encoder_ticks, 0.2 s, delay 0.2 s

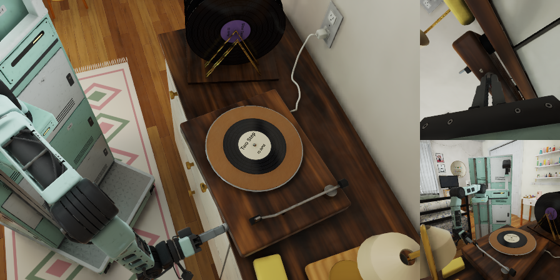R joints 19 84 5 87 -68 -82 -63, 826 -79 39, 66 75 0, -26 22 -94, 8. Torso joints 920. Camera 900 -367 1090, -18 46 -87, 91 41 2
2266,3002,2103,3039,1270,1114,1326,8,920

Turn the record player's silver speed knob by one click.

2270,3002,2108,3039,1266,1118,1366,0,920
